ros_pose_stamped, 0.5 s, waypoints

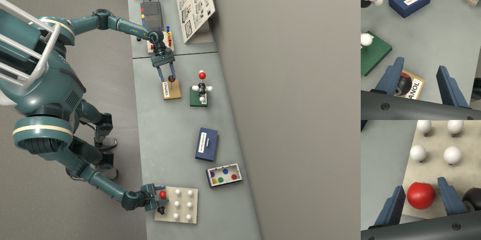R 446 -424 47, 70 10 -71, 14 -99 -1, 51. L 527 138 180, 22 -74 -64, -96 -27 -1, 52. Base. Camera 430 -539 1292, 11 36 -93, 99 -13 6
right_pose: {position: {x: 0.4463, y: -0.4237, z: 0.0470}, orientation: {x: -0.923, y: -0.063, z: -0.380, w: 0.029}}
right_gripper: {position: 0.0512}
left_pose: {position: {x: 0.5272, y: 0.1379, z: 0.1802}, orientation: {x: 0.722, y: -0.547, z: 0.340, w: 0.252}}
left_gripper: {position: 0.0516}
base: {forward: 0.0000, left: 0.0000, turn_left: 0.000}

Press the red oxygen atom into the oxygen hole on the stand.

right_pose: {position: {x: 0.4463, y: -0.4237, z: 0.0471}, orientation: {x: -0.923, y: -0.063, z: -0.380, w: 0.029}}
left_pose: {position: {x: 0.5375, y: 0.2042, z: 0.1845}, orientation: {x: 0.722, y: -0.547, z: 0.339, w: 0.253}}
base: {forward: 0.0000, left: -0.0009, turn_left: 0.001}
